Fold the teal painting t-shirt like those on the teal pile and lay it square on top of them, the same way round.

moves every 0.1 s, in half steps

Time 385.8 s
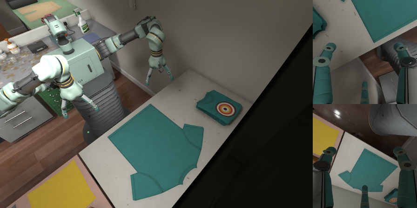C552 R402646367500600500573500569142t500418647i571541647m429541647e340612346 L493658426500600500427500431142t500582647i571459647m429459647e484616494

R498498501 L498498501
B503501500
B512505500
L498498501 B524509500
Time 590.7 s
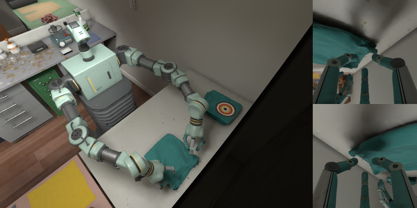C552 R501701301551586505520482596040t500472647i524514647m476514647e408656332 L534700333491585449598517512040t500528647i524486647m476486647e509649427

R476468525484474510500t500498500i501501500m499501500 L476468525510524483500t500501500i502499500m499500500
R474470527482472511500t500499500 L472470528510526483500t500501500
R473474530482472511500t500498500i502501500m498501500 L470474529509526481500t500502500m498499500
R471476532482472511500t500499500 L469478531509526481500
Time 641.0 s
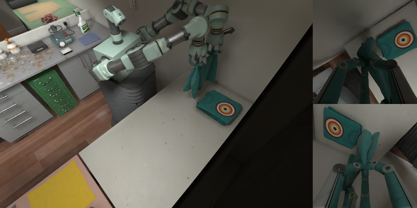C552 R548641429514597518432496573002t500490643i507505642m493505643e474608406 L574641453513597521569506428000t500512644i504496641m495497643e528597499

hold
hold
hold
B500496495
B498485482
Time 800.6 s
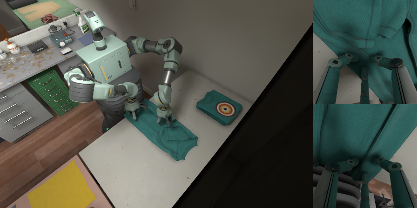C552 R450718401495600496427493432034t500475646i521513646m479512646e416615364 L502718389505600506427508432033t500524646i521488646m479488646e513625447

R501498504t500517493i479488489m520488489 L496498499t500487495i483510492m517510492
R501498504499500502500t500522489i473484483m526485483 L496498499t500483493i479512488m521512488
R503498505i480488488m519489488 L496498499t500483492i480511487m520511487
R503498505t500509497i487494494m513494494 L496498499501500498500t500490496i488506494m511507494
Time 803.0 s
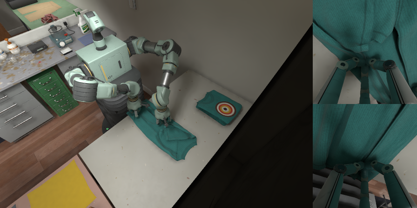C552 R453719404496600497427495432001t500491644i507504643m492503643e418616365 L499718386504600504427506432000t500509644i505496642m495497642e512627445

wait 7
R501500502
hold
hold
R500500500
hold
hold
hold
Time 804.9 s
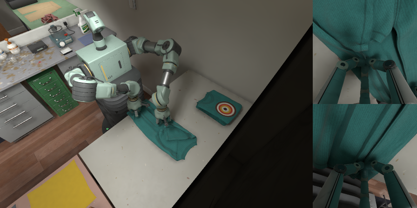C552 R454717404496600497427495432001t500491644i507504643m492503643e418615365 L499717386504600504427506432000t500509644i505496642m495497642e512626445

R499478502 L499478502
R498480501 L499480502
R498486501 L501484502
hold
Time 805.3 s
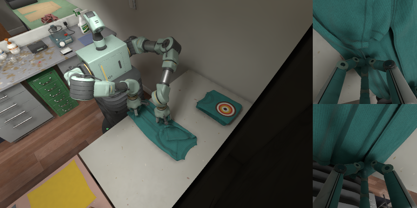C552 R454714404496600497427495432001t500491644i507504643m492503643e416613365 L498714386504600504427506432000t500509644i505496642m495497642e511624446

hold
R501496502
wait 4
L498498501
hold
hold
hold
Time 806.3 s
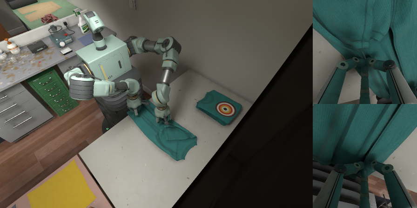C552 R454714404496600497427495432001t500491644i507504643m492503643e416613365 L499714386504600504427506432000t500509644i505496642m495497642e511624446

hold
L498496501
R501496504 L498492499
R502494506 L495488497
R504492507 L495486495
R506492509 L492486494
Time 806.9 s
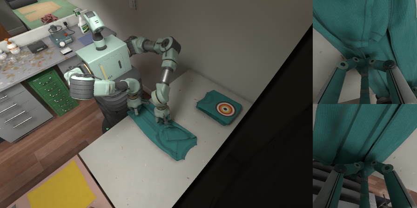C552 R454713404496600497427495432001t500491644i507504643m492503643e417613366 L498712385504600504427506432000t500509644i505496642m495497642e511623445

R509492510 L490488492
R509494512 L490492492
R509498512 L487496491
R507502513 L487504491
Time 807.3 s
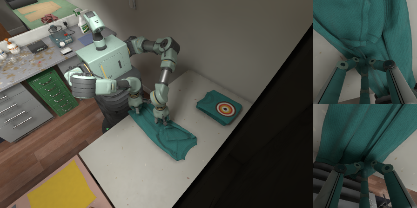C552 R456713406496600497427495432001t500491644i507504643m492503643e418613367 L497711384504600504427506432000t500509644i505496642m495497642e509623444

R509506510 L487508491
R506506509 L492512492
R506508509 L492512494
R504506507 L493512498
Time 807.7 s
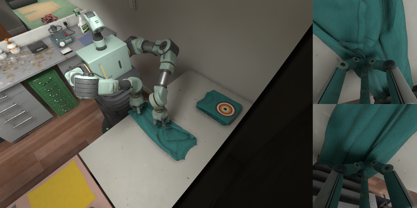C552 R458714407496600497427495432001t500491644i507504643m492503643e420614368 L495714382504600504427506432000t500509644i505496642m495497642e508625442

R503504505 L494508500
hold
R499500502
hold
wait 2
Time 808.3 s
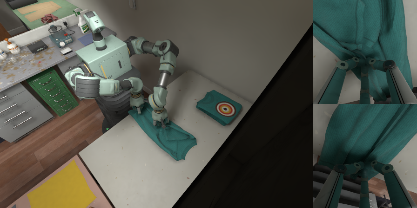C552 R458715407496600497427495432001t500491644i507504643m492503643e421615368 L495715382504600504427506432000t500509644i505496642m495497642e508625441

hold
R499500502501500498500 L501500502498500501500
R498502501503500495500 L501502502497500503500
R498504501506500492500 L501504502493500506500
R498506501508500492500 L499506502492500508500
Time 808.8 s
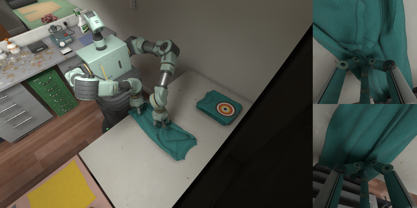C552 R458716407499600499427499432001t500491644i507504643m492503643e420615367 L495715382502600502427503431000t500509644i505496642m495497642e509626442

R498506501508500492500 L499506504492500508500
Rt500523484i472484475m528485476 L499504502494500508500t500477484i475516478m526515477
R499500502505500495500t500521486i473485478m527486478 L499500502493500506500t500479486i478514481m523513481
R499498504505500495500i474486479m526486479 L498498501495500505500t500481488i479513483m521513483
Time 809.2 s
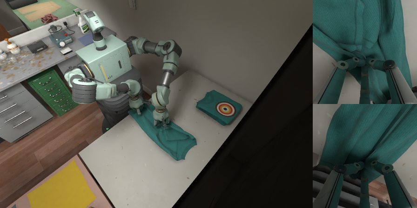C552 R458716407503600503427504432001t500491644i507504643m492503643e418617364 L495716382497600498427497431000t500510644i505496642m495497642e512628445

R501496504505500495500t500515491i481489486m520490486 L498496501495500505500t500486492i485510489m515509489e505502505
R503496503505500495500t500501499i497499498m504499498 L496494499495500505500t500499498i499501499m501501499e502502501
R503494505505500495500t500491502i509506503m492506503 L495494497495500505500t500509502i511495504m489494504e502502501
R502496506505500495500t500490503i510507504m491507504 L493494498495500503500t500509502i512494504m489493504e507508504
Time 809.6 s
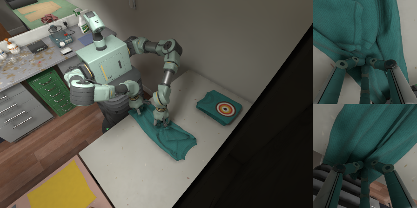C552 R459716408506600506427508432009t500486645i510506644m490506644e416618362 L494716381494600496427493432008t500514645i509495644m490495644e513627446

R502494506505500495500t500486503i514509504m486509504 L496494499495500503500t500513503i514492504m486491504e507508502
R501496504503500495500t500492501i508505502m492505502 L496494501495500503500t500508501i508495502m492495502
Rt500497500i504502500 L498496501
R499496502 L496496501499500502500t500501500
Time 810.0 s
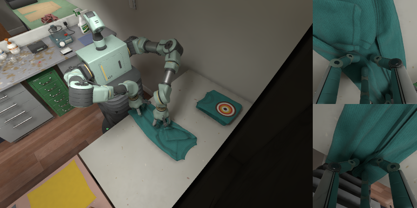C552 R459716408508599508427511432031t500476647i520512647m480512647e414619361 L494715381493599493428490432030t500524647i519489647m480488647e515628447

R499492502 L498492501
R499486502 L499486502i501500500
R498476501502500499500 L501474504
R496466499t500499500e479478497 L501464504498500501500m499500500
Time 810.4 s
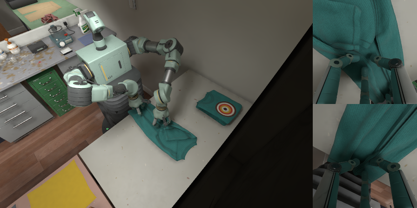C552 R459713408509599508427512432031t500477647i520512646m480512647e414618361 L494713381492599493428489432031t500523647i520488647m480488647e515627448

R493454496501500498500 L504454507499500502500
R490448492501500498500i501501500m499500500 L507448511t500501500i501499500
R486446485501500498500 L515446517499500502500
R482448478503500497500t500499500m499501500 L522448519497500503500t500502500i501499500m499499500
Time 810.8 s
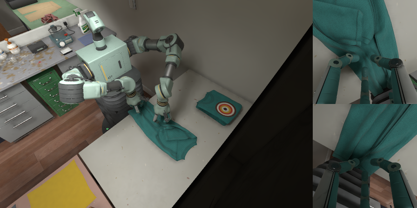C552 R458705407510599509427513433032t500476647i521512647m479512647e408612361 L496705382491599492428488432032t500524647i521488647m479488647e516622451

R474452472503500497500 L527450524t500501500
R470456466503500497500t500499500i501500500m499501500 L532456529497500503500t500501500i501499500
R466464464 L536462534
R465472462501500498500t500499500i501501500 L540472535497500503500t500501500m499500500
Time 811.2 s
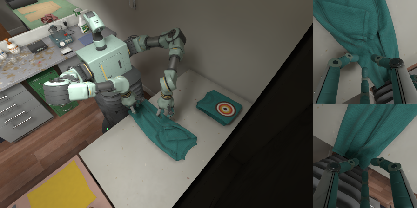C552 R453698401512599511428516433034t500475647i522512647m478513647e396610357 L501698387489599490428485432035t500525647i522487647m478487647e519619458

R466480464501500498500 L540478535
R470486466 L535486530
R477490475 L525490524
R483494484 L517494516
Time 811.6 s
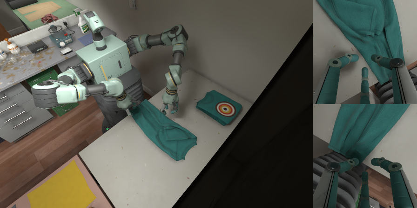C552 R448696395513598512428517433035t500474647i522513647m478513647e386610354 L507696392488599489428484432036t500526647i522487647m478487647e523618465

R490496492500500500500 L509494510
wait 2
L499498502
hold
Rt500505500i497498500m504497500 Lt500495500i496503500m505502500
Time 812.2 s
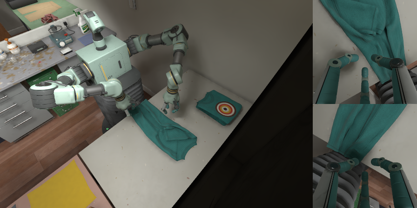C552 R447696394513598512428517433035t500474647i522513647m478513647e384610354 L508696392488599489428484432035t500526647i522487647m478487647e523618466

Rt500511500i491494500m505497500 L495498505499500502500t500489500i491506500m505503500
R501498502502500499500t500506500 L490498511t500494500i496503500m505503500
R501500504501500498500t500506500i495497500m505497500 L481500522497500503500t500494500i495503500m506503500
R502502506503500497500i497498500m505497500 L473500532497500503500t500497499i496502498m504502498
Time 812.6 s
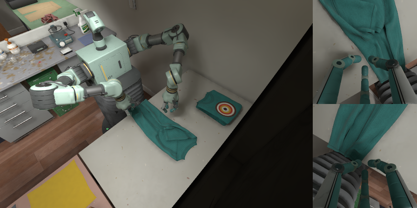C552 R448696394513598513428518433019t500483647i514508647m484510647e384611354 L506696394487598488428482433020t500517647i516491647m484491647e524618468

R502502508503500495500t500506498i494497497m507496497 L464502543495500503500t500490496i487507494m512507494
R503504510505500495500t500501500i499499500m503498500 L457502550495500505500t500497499i496502498m504503498
R503506512506500492500 L449506557494500508500t500493496i491505495m510506495
R503510512508500492500 L445510560494500508500t500502501i502499502m498499502e517500541
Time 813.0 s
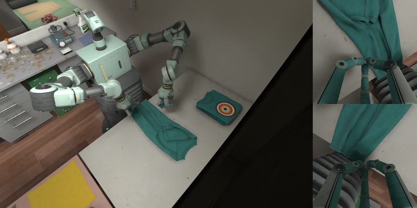C552 R448697396517597516429523434013t500485647i513507646m487507647e384612353 L499697402484598485429478433002t500510644i507496643m493496643e527617474

R505514511508500492500 L442514563492500508500t500504502i505497503m496497503e517504541
R507518511508500492500 L440516563492500508500e515502540
R507522513508500490500 L442522561492500510500
R508526514508500490500e500528485 L444526556492500510500
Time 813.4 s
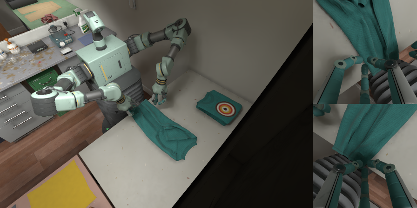C552 R450701398522595520430530435014t500485647i513507647m487507647e383617350 L489700412479596480430471434013t500515646i513493646m488493646e530617482

R508530514510500489500e503530487 L447530549492500510500
R507532513510500489500e503534487 L452532544490500511500
R507536513510500489500 L456536536490500511500
R507536513508500490500 L463538531490500511500
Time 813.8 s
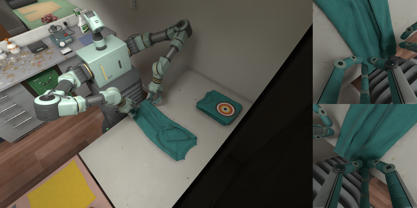C552 R452707400527593526432538437014t500485647i513507647m487507647e383622348 L480706419473593475432464436014t500515646i513493646m488492646e532621486

R507538513508500492500 L467538523492500508500
R507538511508500492500 L474538517492500508500
R505536511506500492500 L478536510494500508500
R504534509506500492500 L483534507494500508500
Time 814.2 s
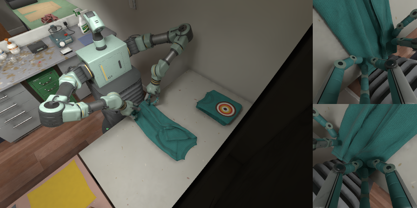C552 R453713401532590530434543439014t500485647i513507647m487507647e384629346 L476713422469591471434457438014t500515646i513493646m488492646e535627486

R504528509505500495500 L486528504495500505500
R504524507505500495500 L488524503495500505500
R502516506 L492516500
R501510504 L496510501
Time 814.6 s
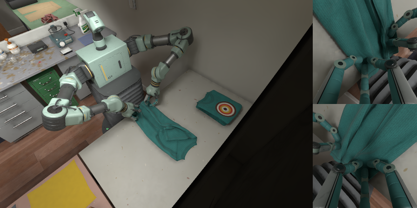C552 R454717403534588532435547440014t500485647i513507647m487507647e384634344 L474717422466589469436454439014t500515646i513493646m488492646e536632486

R497504503 L496504501
Rm499501500 L495502503
R491502504i500501500 L493500504
R489502505 L489498507
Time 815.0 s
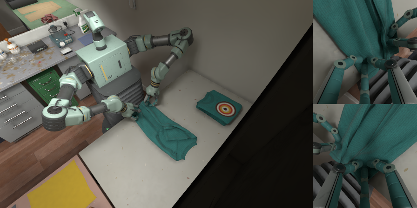C552 R453718403534588532435547440013t500485647i513507646m488506646e384635344 L474717422466589469436454439014t500515646i513493646m488492646e536633486

R484500508m498502500 L487498507i500500501m499500500
R482500509 L484498510
R478500510 L482498511
R477500508i500502501 L482498511m499500501
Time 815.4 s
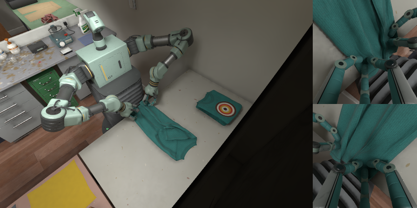C552 R451718404534588532435547440013t500485647i513506646m488507645e382635344 L471717423466589469436454439014t500515646i513493647m487493646e536633485

R477500508m497503502 L482498511
R479500508 L484498510
R482500509i500503500 L484498510
R484500508e494498500 L487500507e498498492
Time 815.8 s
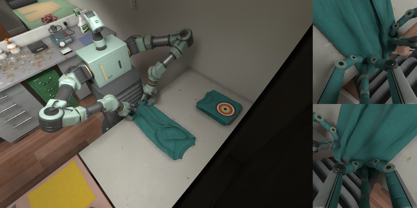C552 R448718405535588532435547440014t500485647i513507646m488507646e380636344 L469717425466589469436454439014t500515646i513493647m487493647e536634485

R487500507m497503502e498498501 L489500505i500499500
R489500505e498498501 L491500504m499499500
hold
L497498503
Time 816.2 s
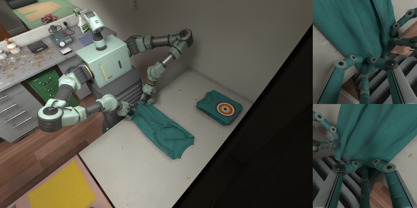C552 R446718405534588532435547440014t500485647i513507646m488507646e379635344 L468717425466589469436454439014t500515646i513493647m487493646e536633484

Ri500503501
Rm497503502
Li500499499
Rm496503503
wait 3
Li500500501
hold
R499496502i499502501m495504502 L498492501
R500488500499500502500 L500486500501500498500
R501480498497500503500 L501478498501500496500
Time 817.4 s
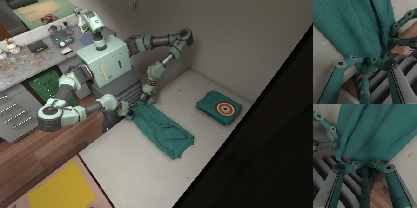C552 R446717405534588532435547440015t500485647i513508647m487508647e379635344 L468717425466589469435454439014t500515646i513492647m487492647e536633484

R505474495495500503500i501502500m495503501 L505474495503500495500t500502500i502499500m498499500
R510472491495500503500t500491500i509504500m492504500 L510472491503500495500t500510500i509495500m491495500
R515470486495500503500t500482499i516507499m488506498 L515470486505500495500t500518500i516491500m485491500
R521470478495502503500t500483499i515507499m489506498 L522470482504500493500t500516500m486492500
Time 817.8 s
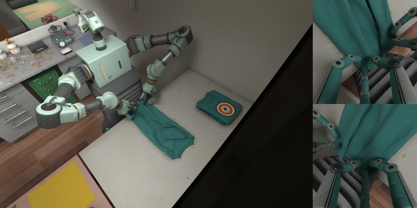C552 R448713403532590529434544438031t500477647i519512647m478513648e380630345 L470712424469590471434457438031t500524647i520489647m480488647e534628484

R525470471493502504500t500489500 L526470474504500493500
R531470461493500504500i505502500e514468513 L535472468504500493500
R536472455493500504500 L542472462504498493500i502499500
R542472446491500506500 L552474455504498491500
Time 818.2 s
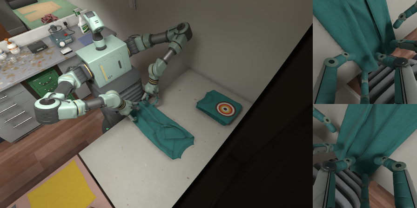C552 R453708397530592526433540437051t500466647i529517646m471517646e382625347 L476708419473592473433462437051t500534646i529483647m471483647e532623483

R548476440491500506500 L559476449504500491500
R556478431491500506500 L565478441504500491500e488488478
R561482426491500506500 L572482436506500490500
R565486419491502506500 L577484432506500490500
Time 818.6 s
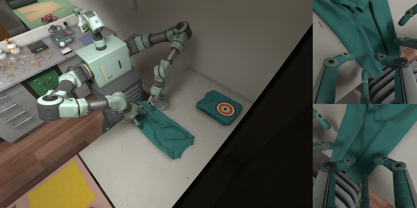C552 R462705386526594521432534435051t500466647i529517646m471517646e386622348 L487704409478594476431467436052t500534646i529483647m471483647e531621480

R568488414491502504500 L583488429506500490500
R571492409491502504500 L586492426506500490500
R573494408489500505500 L589496423506498490500
R573500408489500507500 L589500423506498490500
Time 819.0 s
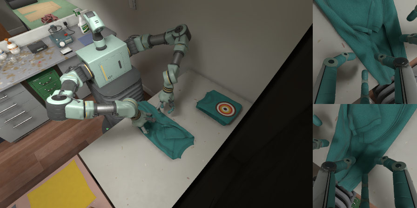C552 R474704370523596516430528434051t500466647i529517646m471517646e394624350 L502703396483596480429474434052t500534646i529483647m471483647e529622473

R573502408489500507500 L588504425504498491500
R572508411491500506500 L584508428503500489500
R568510414491500504500 L581510431503500489500
R564514421491500504500 L576514435505500488500
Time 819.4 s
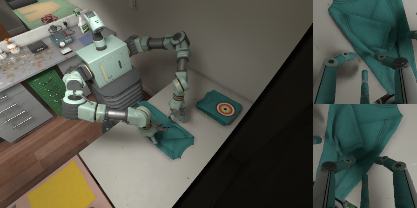C552 R487705354519598512429522433051t500466647i529517646m471517646e407629353 L517705383488598482428479433052t500534646i529483647m471483647e525627462

R557516427489502505500 L571516438506500490500
R553518434489502505500 L562520444504500491500
R546522440489502505500 L557522450504500491500
R541524450491500504500 L549524458504498491500
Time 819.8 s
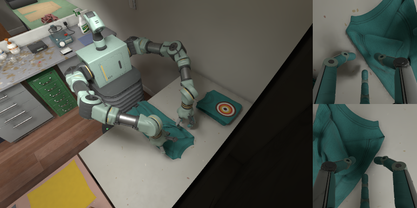C552 R496709342516599506428516432051t500466647i529517646m471517646e420636358 L529709373493599486427485433052t500534646i529483647m471483647e519634450

R534524458491500504500 L542524464504498491500
R526524466493500504500 L532524473504498491500
R520524474493500504500 L524524479502500491500
R514524482493500504500 L517524485502500493500
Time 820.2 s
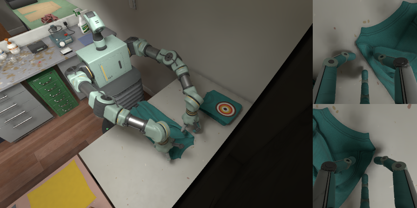C552 R502713335513599502428511432051t500466647i529517646m471517646e431644365 L536713367498599488427490432052t500534646i529483647m471483647e513642441

R510524489493500504500 L512526491502500493500
R505524495 L507524496503500495500
R500522500494502502500 L502522499503500495500
R497516503 L499514502503500495500
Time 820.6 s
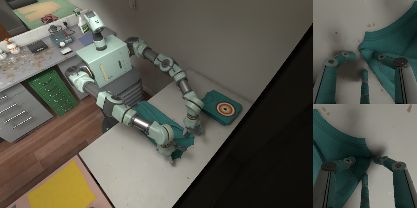C552 R504718332511599499427507432051t500466647i529517646m471517646e438652371 L538718365501599490427494432052t500534646i529483647m471483647e508649436

hold
Rm500500501
L497502505
hold
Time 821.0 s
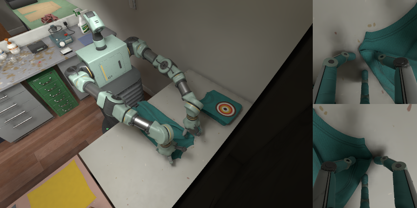C552 R504718332511599498427506432051t500466647i529517646m471516646e438652372 L538719365502600491427495432052t500534646i529483647m471483646e507650435

Rt500502500i499499500 Lt500499500i498501500m501500500
Rt500504499i495497499m503498500 Lt500497500i496502499m504502500
Rt500510497i488493496m511494497 L494502502498500501500t500492498i489506496m510506497
Rt500518494i479488491m521488492 Lt500484494i480512491m520511492
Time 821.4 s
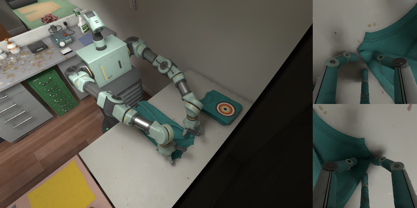C552 R504719332510599498427506432037t500473645i522512644m477513645e439653372 L538719365502600491427495432039t500529646i523487645m476487645e507650434

R498504507t500522491i474485486m527485487 L494500502t500478491i474515487m526515487
R496498507501500498500t500519492i478488488m522487488 L495496503498500501500t500484494i482510491m518510491
R496496509t500508498i492495497m509495497 Lt500494499i494503499m506504499
Rt500502501i501500503m499500503 Lt500503504i506497506m495497506
